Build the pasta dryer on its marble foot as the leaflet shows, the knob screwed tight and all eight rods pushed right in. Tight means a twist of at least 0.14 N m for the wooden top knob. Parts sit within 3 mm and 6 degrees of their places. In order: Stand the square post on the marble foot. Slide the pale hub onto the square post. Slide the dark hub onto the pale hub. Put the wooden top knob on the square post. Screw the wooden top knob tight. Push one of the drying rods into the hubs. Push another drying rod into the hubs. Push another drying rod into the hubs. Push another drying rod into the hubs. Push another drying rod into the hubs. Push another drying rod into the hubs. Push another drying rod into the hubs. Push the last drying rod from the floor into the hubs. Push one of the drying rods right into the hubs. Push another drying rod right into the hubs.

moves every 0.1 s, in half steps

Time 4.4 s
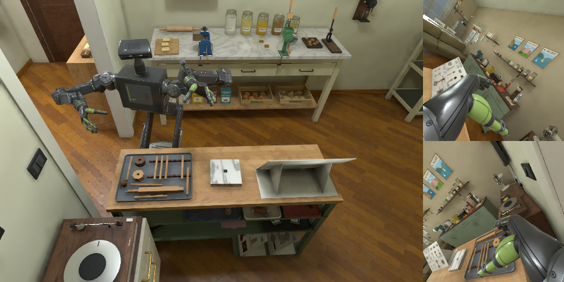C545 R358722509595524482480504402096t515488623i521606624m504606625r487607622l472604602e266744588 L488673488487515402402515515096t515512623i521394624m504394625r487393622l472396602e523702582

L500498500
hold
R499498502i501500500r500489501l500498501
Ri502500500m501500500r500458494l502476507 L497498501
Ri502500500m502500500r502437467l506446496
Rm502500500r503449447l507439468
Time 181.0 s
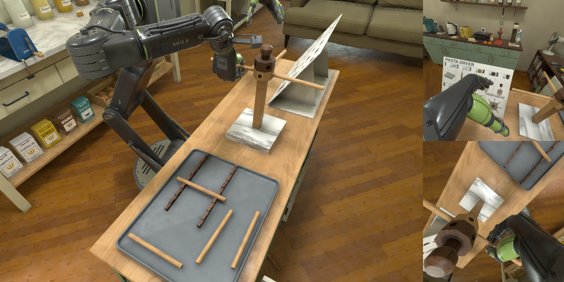C545 R519604438545542579477591465008t515531625i524554626m506554626r490543557l478541552e433564382 L544590494500576436400500499096t515512623i521394624m504394625r487393622l472396602e514526596

R502498500
hold
R500498500
R502498500
R504498500
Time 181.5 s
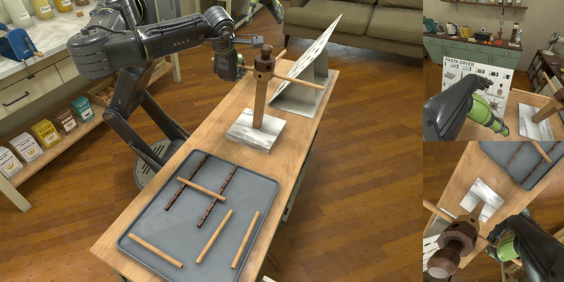C545 R520604437545542579477591465008t515531625i524554626m506554626r490543557l478541552e433564382 L544590494500576436400500499096t515512623i521394624m504394625r487393622l472396602e514526596

R506498498e506492502
R506496498500500502500
R504496498
R504496498
R504496500502500502500
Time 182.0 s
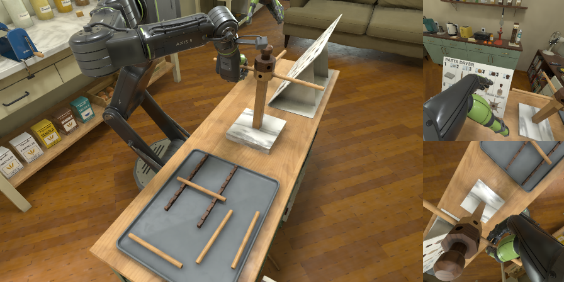C545 R522604436544542579476591465008t515531625i524554626m506554626r490543557l478541552e435563383 L544590494500576436400500499096t515512623i521394624m504394625r487393622l472396602e514526596

R504496500
R506498498
R504498498
R504498498
R498498502
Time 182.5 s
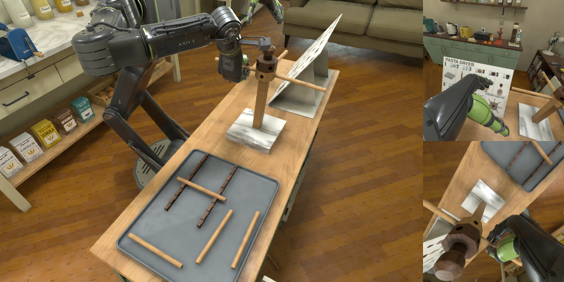C545 R523604435544542580475591466008t514531625i524553626m506554626r490543557l478541552e436563383 L544590494500576436400500499096t515512623i521394624m504394625r487393622l472396602e514526596

hold
hold
hold
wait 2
Ri499497499
Rt501504499i500499500m500498499
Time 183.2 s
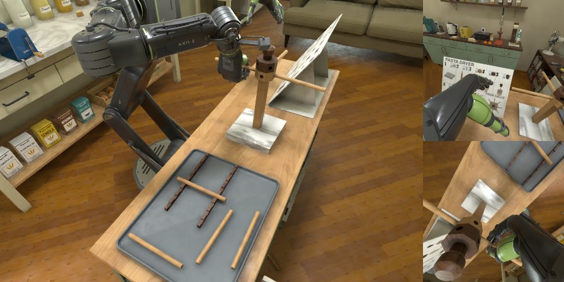C545 R523604435544542580475591466008t514531625i524553626m506554626r490543557l478541552e436563383 L544590494500576436400500499096t515512623i521394624m504394625r487393622l472396602e514526596

Rt500499500i500501500m500501500
Rt500497500i500502500m500502500
Rt500496500i500504500m500504500
Rt501492500i500513500m500512500r500499502l500500502
Rt501497500i500511500r500500503l500500503
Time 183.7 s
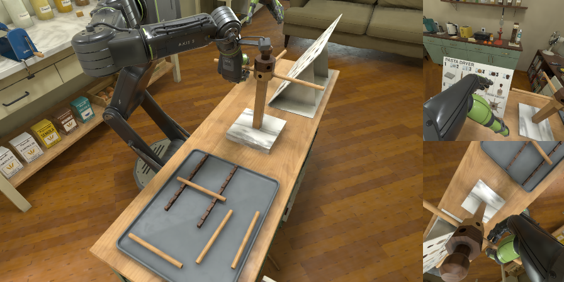C545 R523604435544542580475591466018t514526625i524559626m506559626r490543557l478541552e436563383 L544590494500576436400500499096t515512623i521394624m504394625r487393622l472396602e514526596

Rt501501500m500507500r500498505l501498505
Rr500500504l500499503
hold
Rr500500502l500500502
R496496502r500500502
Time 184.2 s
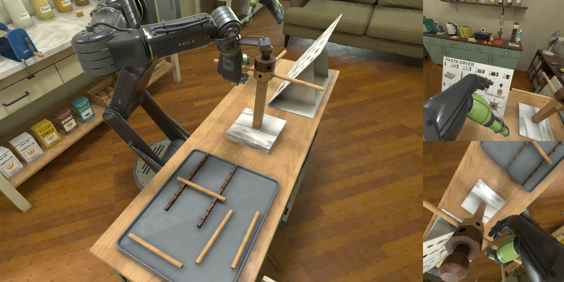C545 R523604435544542580475591466025t515527625i524567626m506566626r490542563l478540557e436563383 L544590494500576436400500499096t515512623i521394624m504394625r487393622l472396602e514526596

R494496500
R490492495r500499501l500500501 L498496500500502498500
R485488485r500499501 L498494496502506494500e506508500
R480488471498500502500 L499490490505510488500e512514497
R477494456494500502500r500499501l501499501 L501486486507514481500e510510493
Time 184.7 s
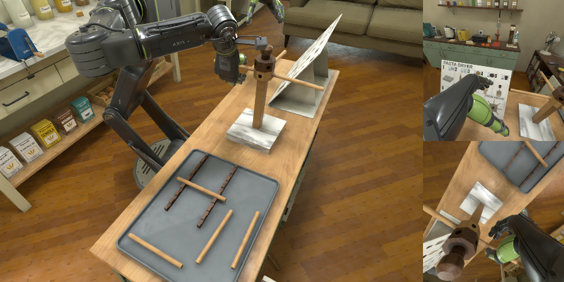C545 R520602431544542579475590466025t515527625i524567626m506566626r490541565l478540559e432563382 L544589493501578437400505503096t515512623i521394624m504394625r487393622l472396602e515528596

R474508442488500505500 L501484480508520477500e505498488
R471524432483500509500 L500482478510522475500e503492484
R470536424477498512500 L500480476510522473500
R470544420473498512500 L500480476510522473500
R470548418473500514500 L500480478510524473500
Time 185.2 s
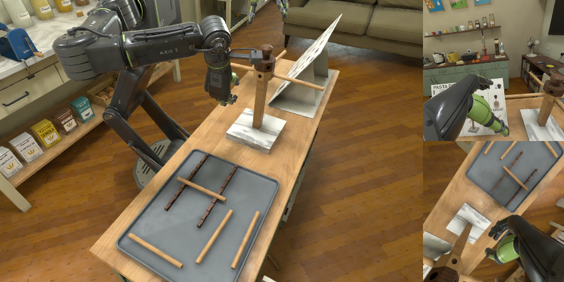C545 R512611411539559571468581451025t515527625i524567626m506566626r490540566l479539560e426565382 L545585486508582443407526525096t515512623i521394624m504394625r487393622l472396602e516526592

R470546420473500514500 L501482480510524473500
R470546420471498512500 L501482480510522473500e512512493
R470548420471498514500 L499480480510522473500e512514493
R470546420473500514500 L501482480508522473500e505502490
R470546420473500512500 L500480478508522473500e501494486
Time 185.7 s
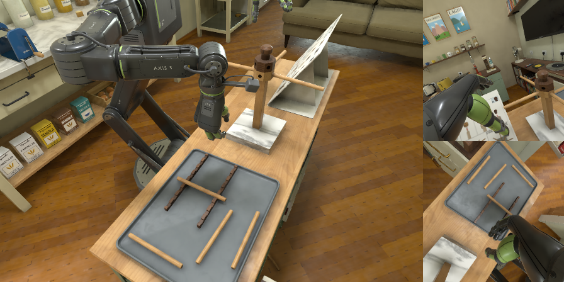C545 R503625387529579554459561432025t515527625i524567626m506566626r490540566l479539560e423567381 L546580480518584448424545547096t515512623i521394624m504394625r487393622l472396602e517526589

R470548420473498512500 L498482478510522473500e505500488
R470548420471498514500 L500480478510522473500e509508491
R472548422471500512500 L501482480510524473500e514516495
R474550424473500512500 L501482480510524473500e516522495
R477550436477498510500 L501482480508522473500e518524495
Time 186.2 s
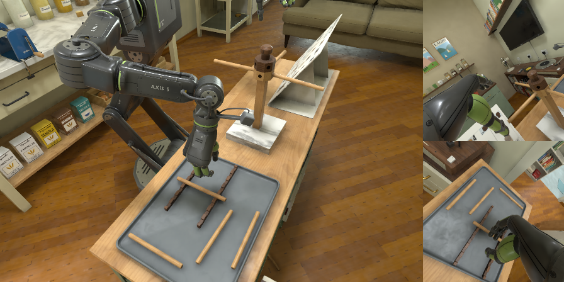C545 R494640364517593532453536420025t515527625i524567626m506566626r490540566l479539560e424569381 L546575473528583452451556567096t515512623i521394624m504394625r487393622l472396602e519528587

R480552449480498507500 L501482480508522475500e518524493
R486546467486500505500 L501482480510522473500e518526493
R493532486 L501482480510522473500e520532493
R498516498 L501482482508522475500e521536492
R498504502498500500500 L501484484508522475500e523542492
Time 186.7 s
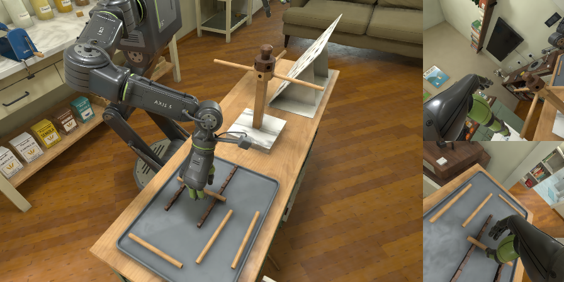C545 R491652355513596523452526416025t515527625i524567626m506566626r490540566l479539560e427572382 L547571466538579452481558579096t515512623i521394624m504394625r487393622l472396602e524536585

L499488488507516479500e521540490
L499490492505510486500e516532493
L498494498504506494500e510522495
hold
L498496502
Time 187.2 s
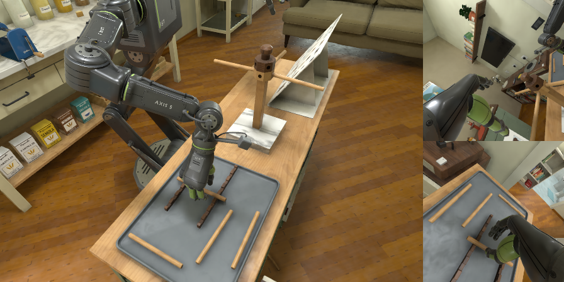C545 R491652355513597522452526416025t515527625i524567626m506566626r490540566l479539560e427572381 L547569464542577452495555583096t515512623i521394624m504394625r487393622l472396602e528543584

hold
hold
R500506506
R503518510
R503528512
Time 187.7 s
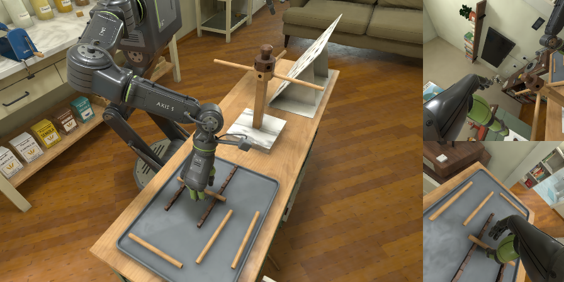C545 R492655356513597522452526416025t515527625i524567626m506566626r490540566l479539560e428572382 L547569464542577451494555583096t515512623i521394624m504394625r487393622l472396602e528542584

R503534512
R503528510
R501518508
R500508506 L498498504
hold
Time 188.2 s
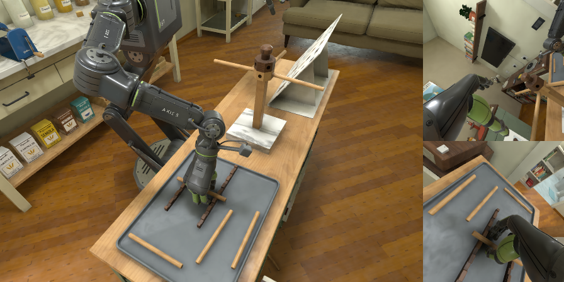C545 R492661358513597522452526416025t515527625i524567626m506566626r490540566l479539560e431574382 L547569464542577451494555583096t515512623i521394624m504394625r487393622l472396602e528542584

hold
R498496502t500503500i500498500m500498500
Rt500507500i500494500m500494500
Ri500494500
Rt500506499i500494499m500494499
Ri500494499m500494499
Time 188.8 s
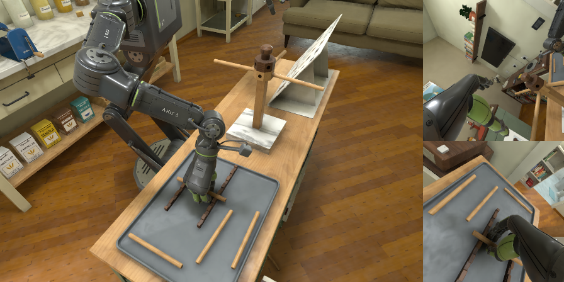C545 R492661358513597522452526416013t515533625i524560626m506560626r490540566l479539560e431574382 L547569464542577451494555583096t515512623i521394624m504394625r487393622l472396602e528542584

Rt500501500i500494500m500494500
Rm500495500
Rt500505499i499500500m500499499
Rt501508498i499501499r500500498l500500498
Rt501510498i499499499m500498499r500500497
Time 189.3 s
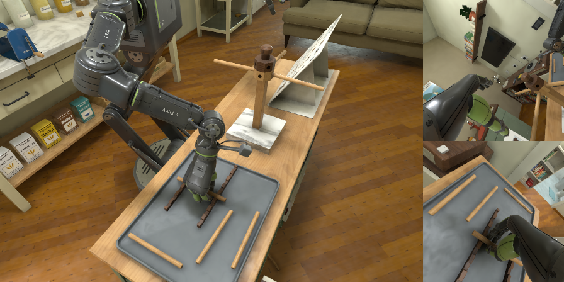C545 R492661358513597522452526416009t515533625i523557626m506557625r490540565l479539559e430574382 L547569464542577451494555583096t515512623i521394624m504394625r487393622l472396602e528542584

Ri500497499m500496499l501500497
Ri500496499r500500497
Rl500500498
hold
Rr500501498l500501498
hold
R498496502t501511497i499496499m499495498
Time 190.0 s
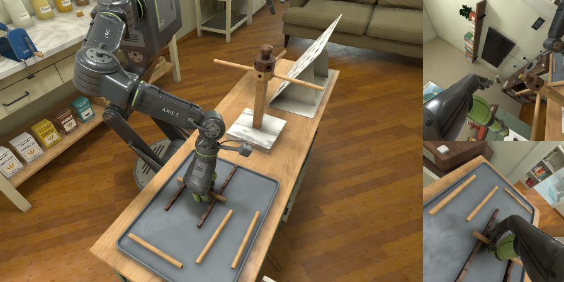C545 R492661358513597522452526416008t515534625i524557625m507557626r491541560l479540555e431574382 L547569464542577451494555583096t515512623i521394624m504394625r487393622l472396602e528542584

R498492502r499501498l500501498
R498484502
R500474502r500501498e498486498
R500462504
R502448506500496500500
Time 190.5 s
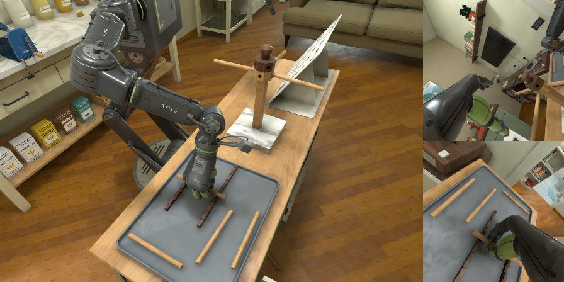C545 R492656358513597522452526416008t515534625i524557626m506557626r490542558l478541553e429572382 L547569464541577452494555583096t515512623i521394624m504394625r487393622l472396602e527543584

R507440514502488500500r499501499l500501499
R512440521504480502500
R518438529506474502500
R521440535506468502500
R523440536506464502500
